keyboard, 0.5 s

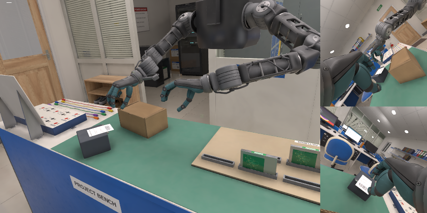R -212 304 843, -38 89 -25, -73 -45 -51, 29, tips 15 25 124, 24 69 125, 6 69 125, -10 40 66. L 19 283 750, -60 80 9, 72 59 -37, 51, tips 15 -14 125, 21 -79 126, 4 -80 126, -13 -80 121. Base. Camera 465, -4 36 93, 99 10 0

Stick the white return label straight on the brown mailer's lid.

R> a7 f5 s4 k4 e4 j6 L> d3 r18 s10 i3 e10 l16
